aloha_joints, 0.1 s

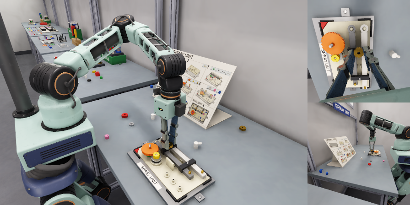R joints -26 70 -89 127 75 77 157, 324 -228 69, 0 0 -100, 97 23 0, 25. Torso joints 380. Base. Camera -28 -667 525, 48 74 -47, 83 -55 -1
[-0.454, 1.230, -1.558, 2.225, 1.304, 1.352, 2.745, 0.18, 0.380, 0.000, 0.000, 0.000]

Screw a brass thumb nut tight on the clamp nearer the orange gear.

[-0.453, 1.231, -1.555, 2.226, 1.306, 1.350, 2.744, 0.27, 0.380, 0.000, 0.000, 0.000]
